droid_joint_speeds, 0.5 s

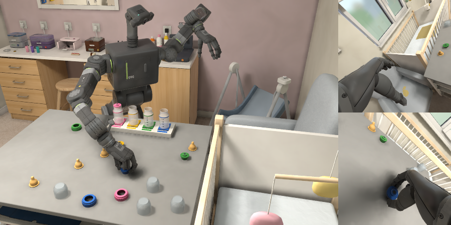R joints 85 33 -64 41 96 -66 -50, 694 -293 21, 0 0 -100, 66 76 0, 37, tips 15 17 125, 24 69 126, 7 70 125, -10 40 66, -21 39 59. L joints 20 129 27 126 102 -67 63, 401 288 346, 17 4 -98, -96 -20 -17, 96, tips 15 12 123, 21 -106 124, 4 -106 125, -13 -107 122, -28 -104 102. Torso joints 185. Base. Camera 1711 -570 848, -79 38 -47, 44 90 -2

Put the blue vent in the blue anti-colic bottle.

[0.00, 0.04, -0.01, 0.12, -0.02, 0.00, 0.09, 0.77, 0.002, 0.000, -0.002, 0.000, 0.000, 0.000, 0.000, 0.000, 0.000, 0.000, 0.002, -0.004, 0.000, 0.000, -0.004, 0.00, 0.00, 0.00, 0.00, 0.00, 0.00, 0.00, 0.00, 0.000, 0.000, 0.000, 0.000, 0.000, 0.000, 0.000, 0.000, 0.000, 0.000, 0.000, 0.000, 0.000, 0.000, 0.000, 0.000, 0.000, 0.000, 0.000]
